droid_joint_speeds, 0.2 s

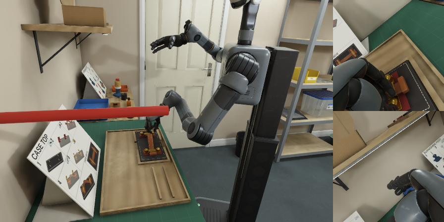R joints 9 81 21 136 -103 53 -75, 461 -119 1330, 35 85 -40, 91 -40 -5, 96, tips 17 -13 122, 29 106 123, 6 107 125, -18 107 121. L joints 23 14 -64 99 -10 -101 97, 470 0 877, 0 1 -100, -86 -51 0, 12, tips 16 -33 123, 25 -62 125, 6 -62 125, -13 -40 64. Torso joints 752. Base. Camera 218 1036 1440, 15 -91 -38, -98 -19 5

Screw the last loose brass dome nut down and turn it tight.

[-0.02, -0.01, 0.02, 0.00, 0.01, 0.00, -0.02, 0.00, 0.000, 0.000, 0.000, 0.000, 0.000, 0.000, 0.000, 0.000, 0.000, 0.000, 0.000, 0.000, 0.00, -0.01, 0.00, -0.01, 0.00, 0.00, 0.00, 0.88, 0.002, -0.005, 0.000, 0.000, 0.010, 0.000, 0.000, 0.010, 0.000, 0.000, 0.000, 0.005, 0.000, 0.000, 0.000, 0.00]
